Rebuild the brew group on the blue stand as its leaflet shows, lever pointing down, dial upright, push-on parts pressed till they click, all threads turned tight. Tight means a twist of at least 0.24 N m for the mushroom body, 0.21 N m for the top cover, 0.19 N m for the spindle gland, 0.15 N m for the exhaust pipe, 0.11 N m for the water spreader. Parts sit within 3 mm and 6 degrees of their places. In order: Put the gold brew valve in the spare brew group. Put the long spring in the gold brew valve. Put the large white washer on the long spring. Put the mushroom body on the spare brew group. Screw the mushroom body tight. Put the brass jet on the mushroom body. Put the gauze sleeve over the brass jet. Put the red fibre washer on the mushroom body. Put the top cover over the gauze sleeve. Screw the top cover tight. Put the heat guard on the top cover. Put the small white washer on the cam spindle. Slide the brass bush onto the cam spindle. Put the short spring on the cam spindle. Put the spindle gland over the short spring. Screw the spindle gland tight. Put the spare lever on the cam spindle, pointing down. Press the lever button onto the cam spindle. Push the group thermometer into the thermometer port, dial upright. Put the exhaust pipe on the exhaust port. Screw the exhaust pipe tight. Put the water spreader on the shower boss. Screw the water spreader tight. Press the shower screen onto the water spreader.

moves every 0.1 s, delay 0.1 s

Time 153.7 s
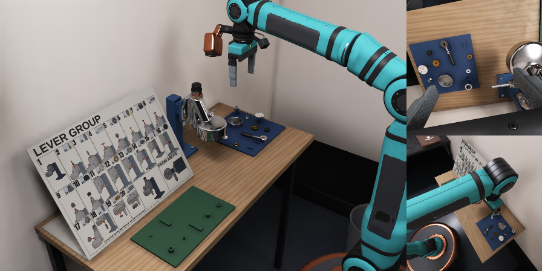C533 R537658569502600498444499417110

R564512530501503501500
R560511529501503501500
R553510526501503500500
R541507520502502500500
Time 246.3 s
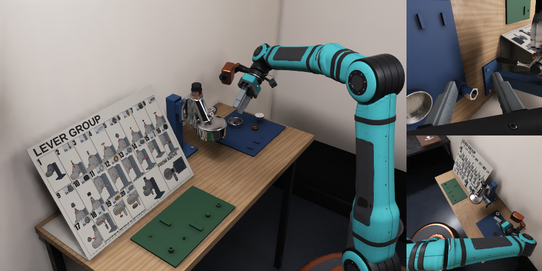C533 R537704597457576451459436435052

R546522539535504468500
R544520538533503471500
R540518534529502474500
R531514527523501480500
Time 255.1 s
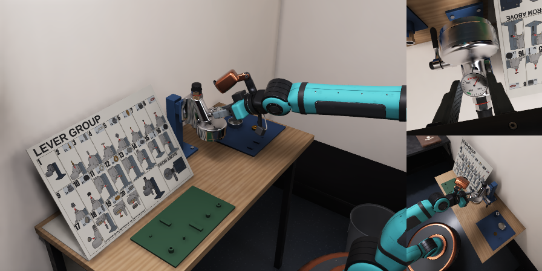C533 R513673541431550552440500420036

R501501498
hold
R500500498
hold
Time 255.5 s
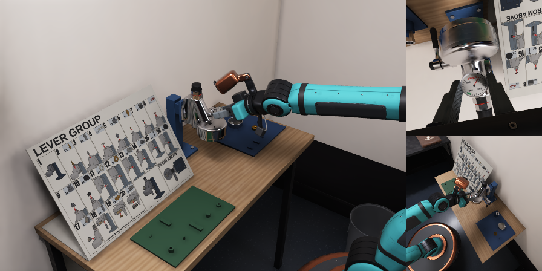C533 R514674541431550552440500420036

hold
R499498499
R499499500
R498500501
hold
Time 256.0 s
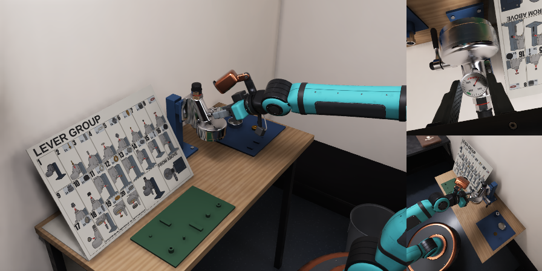C533 R513674541431550552440500420036

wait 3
R498499500
R499498500
R499498501
R500499501
R501500501
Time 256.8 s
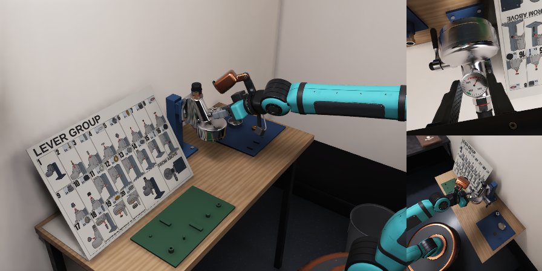C533 R513674541431551552440500420036

R501500500
R500501499
hold
R499500498
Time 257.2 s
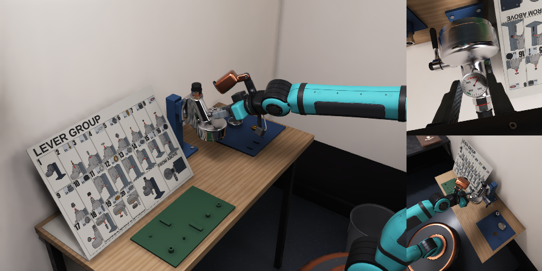C533 R513674541430550552440500420036

hold
R498499499
R499499499
R499499500
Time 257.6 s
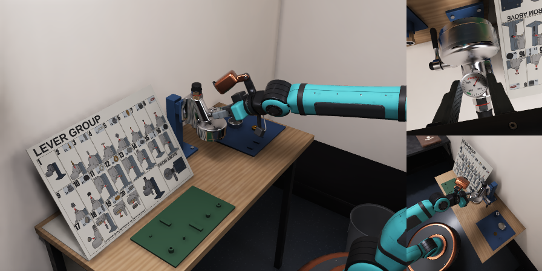C533 R513674541431550552440500420036

hold
hold
hold
R498501501
R496502503
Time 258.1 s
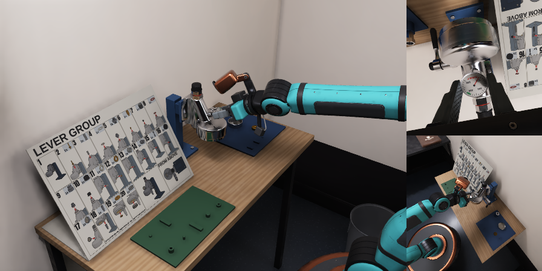C533 R513674541431550552440500420036

R494504504
R493504505
R492505505
R491506506
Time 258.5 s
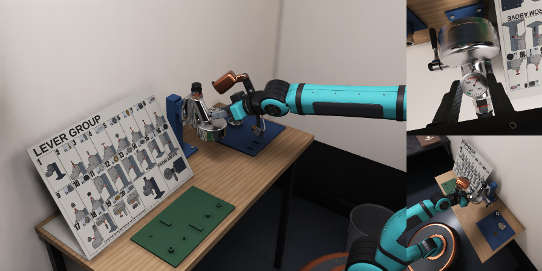C533 R512675542431550552440500420036

R492505505
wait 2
R496502502
R498501500
R500499499
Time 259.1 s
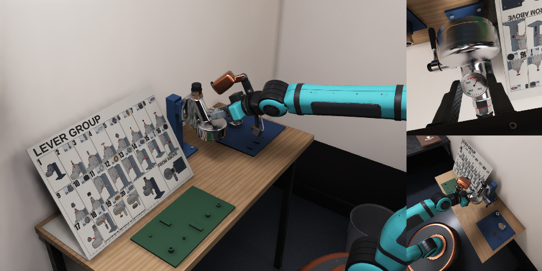C533 R511675542431550552440500420036

R502498498
hold
R502498498
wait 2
R501499499
R500499499
hold
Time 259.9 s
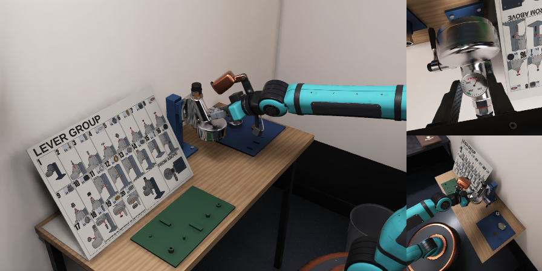C533 R511675542431550552440500420036

R500500499500500500510
R500500499500500500509
hold
hold
hold
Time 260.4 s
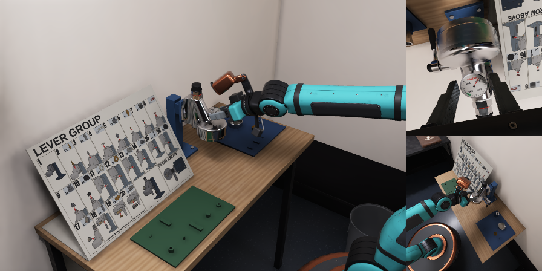C533 R511675542431550552440500420045

hold
R507494494
R514489490
R519484490498502502500
R520482496495505504500
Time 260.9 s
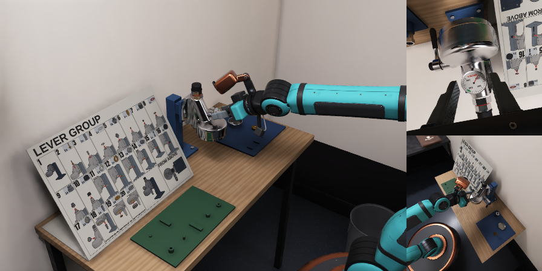C533 R515673540431550552440499420045

R517482511488512508500
R514483527481518511500
R509489545474525511500
R503498557469528508500
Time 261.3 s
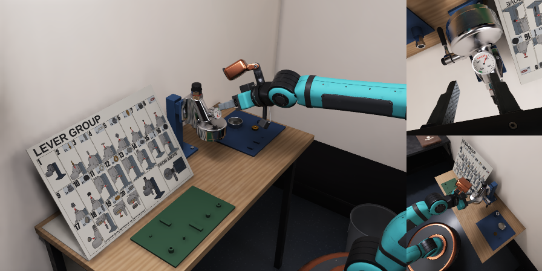C533 R520668545434552554430482431045

R495512563466528501500
R489524563465525495493
R486537559467523491500
R486544555470522491500
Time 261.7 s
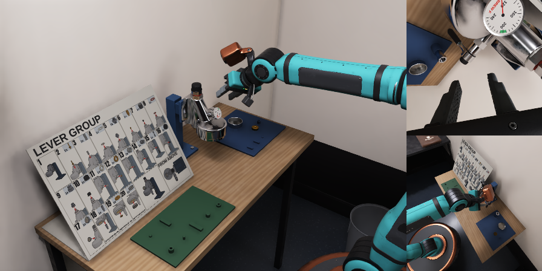C533 R517674568452575546412460473038

R490549552473525492500
R495552549476529493500
R499554544474532491500
R502554538472533488500
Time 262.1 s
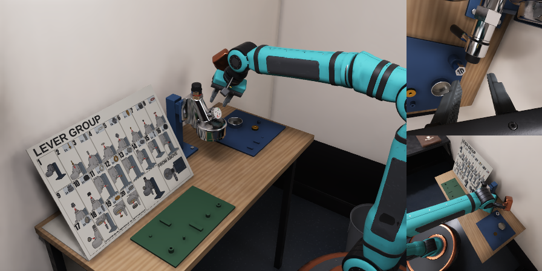C533 R514692586472591531407466515038

R503549530471531485500
R503541522473528484500
R503529514480522487500
R502518508486517490500
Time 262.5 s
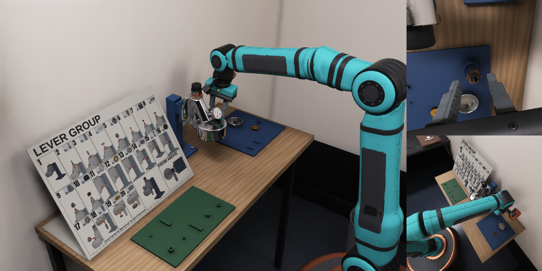C533 R515707595494600506415492553038

R502509503493510494500
hold
hold
hold
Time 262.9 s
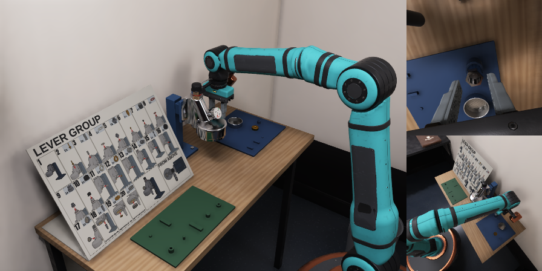C533 R515710596500600500420500560038

hold
hold
R501498500
hold
hold
R501499500
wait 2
R501500500500508500500
R501500500500517500500
R501501500500528500500
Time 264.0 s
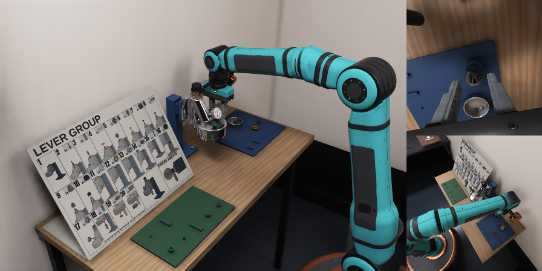C533 R515710596500600500423500564038

R501501499500535500500
R501503499500534500500
R500505499500527500500
R500510499500516500500
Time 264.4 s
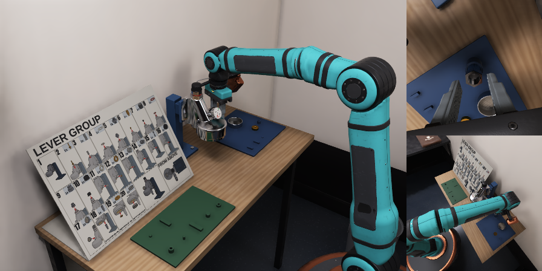C533 R515711596500600500448500586038

R500514500
R501514500
R501512500
R501507499
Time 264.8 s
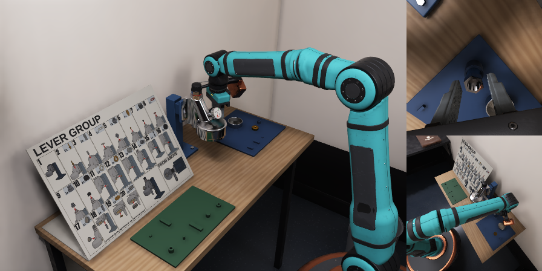C533 R515716596500600500461500592038

R501503499500500500462
hold
hold
hold
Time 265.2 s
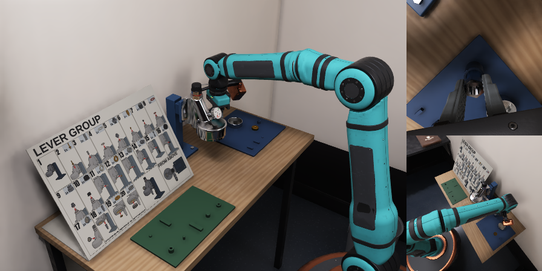C533 R515717596500600500461500592025

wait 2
R501490500
R501480500
R501469499
R500463498500499500500
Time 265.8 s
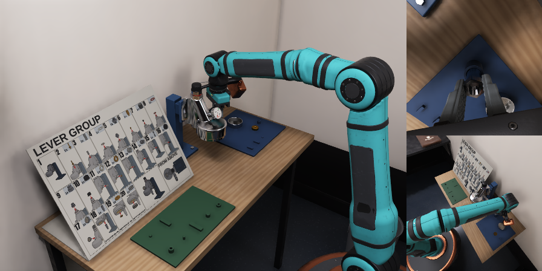C533 R515712596500600500461500592025

R498454494501495500500
R496447489502491499500
R492439482504484498500
R489435476504480497500
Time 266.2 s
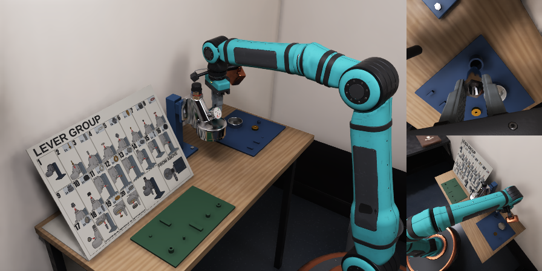C533 R514696593501600502453499588025

R487434472504476497500
R486434469503475498500
R487434469504475498500
R487434470504476498500
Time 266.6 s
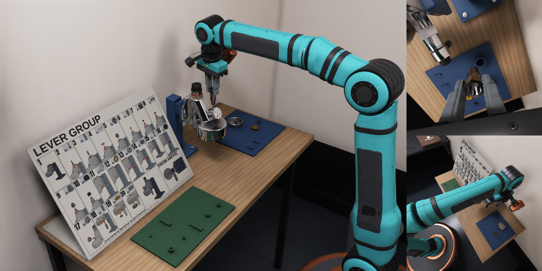C533 R509673583503600508429497571025

R486434471506476498500
R486434472507475498500
R486435470507475498500
R485438465504474498500
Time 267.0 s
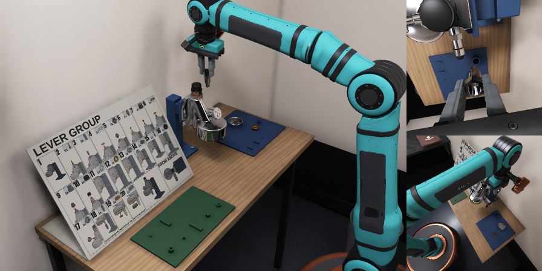C533 R504651573503599516412495547025

R484449459497474499500
R484463455489474499500
R486480459485478499500
R490494467485483499500
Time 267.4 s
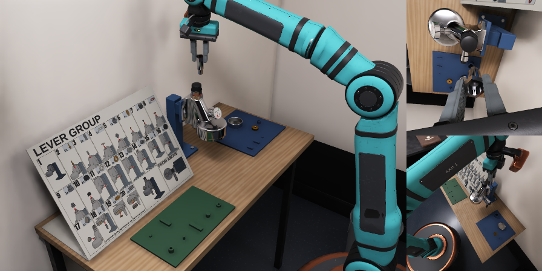C533 R498637559500600509402498518025

R495507479490490500500
R499513490494495500500
R501513497
R501510500
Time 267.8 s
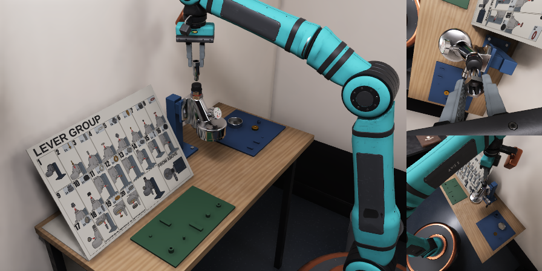C533 R496640554500600500400500509025

hold
hold
R502499499
hold
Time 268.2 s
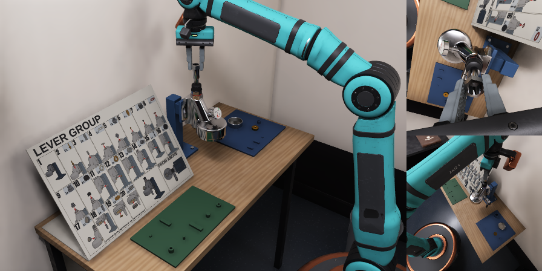C533 R496642554500600500400500509025

hold
R502500500500500500520
hold
hold
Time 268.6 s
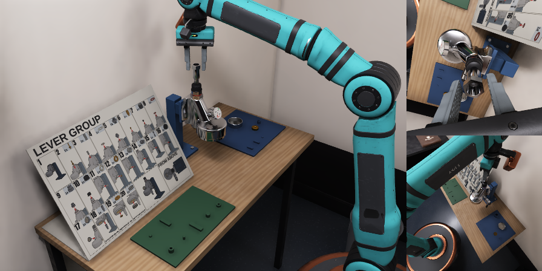C533 R496642554500600500400500509045

hold
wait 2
R501499500504500500500
R501500500512500499500
R501501501523500498500
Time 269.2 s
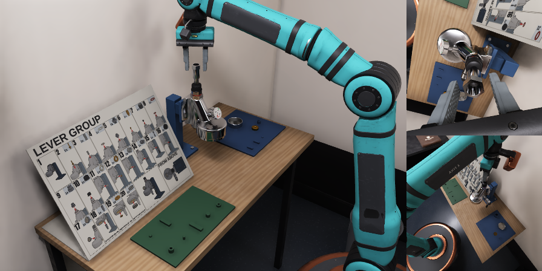C533 R496642554501600505400500509045

R501501501532500497500
R502501501539500497500
R502501501543500497500
R502502501544500497500
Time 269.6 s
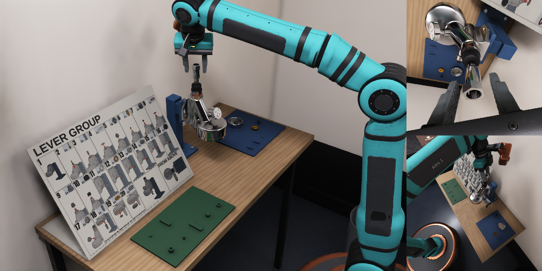C533 R496644555505590544400500510045

R501502501544500496500
R501502500544499496500
R501502500545499496500
R501501499544499496500
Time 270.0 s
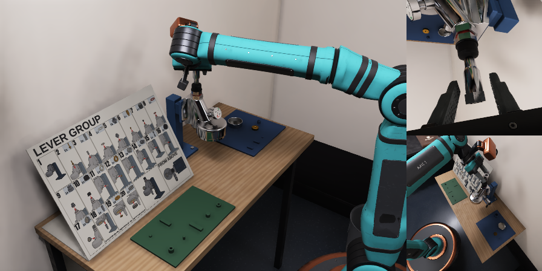C533 R496645555508555583400500510045

R501502498543500496500
R501502498538500497500
R501501498530499498500
R501500499520499498500
